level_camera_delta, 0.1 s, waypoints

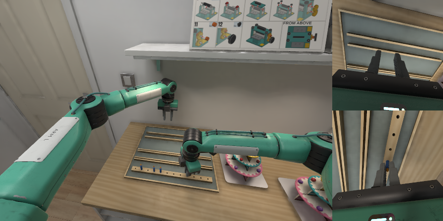R 99 561 329, 0 100 0, 23 0 -97, 8. L 11 466 616, 1 100 0, 99 -1 -13, 30. Base. Camera 614, 0 55 83, 100 0 0

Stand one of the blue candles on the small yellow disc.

R500499500500500501497 L500500500500500500500 B501501500
